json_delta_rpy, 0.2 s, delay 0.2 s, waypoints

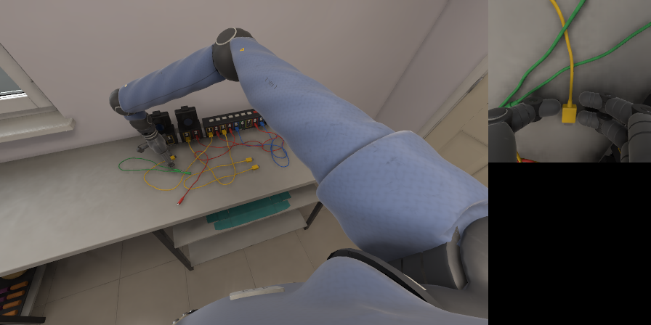R 849 126 4, 7 -13 -99, 96 26 3, 24, tips 0 -24 158, 15 22 159, -15 23 160. Base. Head -19 49. Camera 132 -27 710, 62 -21 -76, -32 -95 0

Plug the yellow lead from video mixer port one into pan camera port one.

{"arm": {"position": {"x": -0.6, "y": -0.2, "z": -1.4}, "rotation": {"roll": -0.3, "pitch": 0.0, "yaw": 0.8}, "grip": 0.09, "thumb": {"thumb_x": 0.0, "thumb_y": 5.0, "thumb_z": 0.0}, "index": {"index_x": 0.0, "index_y": -3.0, "index_z": 1.0}, "middle": {"middle_x": 0.0, "middle_y": -5.0, "middle_z": 0.0}}, "base": {"forward": 0.3, "left": 0.0, "turn_left": 0.0}, "head": {"pan": 0.3, "tilt": 0.0}}
